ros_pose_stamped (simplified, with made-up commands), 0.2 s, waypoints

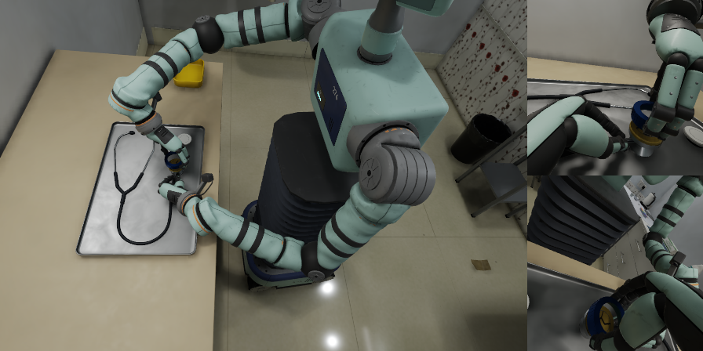R 469 -27 862, 1 -1 -100, -76 65 -1, 46, tips 13 10 105, 18 68 105, 3 68 105. L 474 13 821, -9 -83 -54, -99 11 0, 0, tips 13 -35 105, 14 -47 106, 5 -38 52. Base. Camera 396 479 1561, -20 -51 -83, -98 16 13
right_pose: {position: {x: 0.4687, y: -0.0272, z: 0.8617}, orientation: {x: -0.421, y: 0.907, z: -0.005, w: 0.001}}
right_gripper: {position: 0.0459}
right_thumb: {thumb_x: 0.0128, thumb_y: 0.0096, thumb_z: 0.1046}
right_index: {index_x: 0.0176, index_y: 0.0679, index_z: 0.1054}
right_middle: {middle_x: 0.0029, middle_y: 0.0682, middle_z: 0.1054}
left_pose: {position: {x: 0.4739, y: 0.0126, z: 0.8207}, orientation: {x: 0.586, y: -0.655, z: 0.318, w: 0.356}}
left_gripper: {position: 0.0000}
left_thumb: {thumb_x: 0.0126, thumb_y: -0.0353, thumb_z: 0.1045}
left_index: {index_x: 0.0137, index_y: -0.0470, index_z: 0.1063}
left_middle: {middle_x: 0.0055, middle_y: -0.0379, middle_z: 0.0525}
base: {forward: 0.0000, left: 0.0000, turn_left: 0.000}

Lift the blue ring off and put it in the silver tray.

right_pose: {position: {x: 0.4695, y: -0.0370, z: 0.8646}, orientation: {x: -0.205, y: 0.979, z: 0.000, w: -0.001}}
right_gripper: {position: 0.0307}
right_thumb: {thumb_x: 0.0138, thumb_y: 0.0311, thumb_z: 0.1006}
right_index: {index_x: 0.0177, index_y: 0.0551, index_z: 0.1035}
right_middle: {middle_x: 0.0037, middle_y: 0.0608, middle_z: 0.1043}
left_pose: {position: {x: 0.4738, y: 0.0121, z: 0.8206}, orientation: {x: 0.586, y: -0.655, z: 0.317, w: 0.355}}
left_thumb: {thumb_x: 0.0196, thumb_y: -0.0762, thumb_z: 0.0757}
left_index: {index_x: 0.0243, index_y: -0.0040, index_z: 0.0745}
left_middle: {middle_x: 0.0055, middle_y: -0.0374, middle_z: 0.0531}
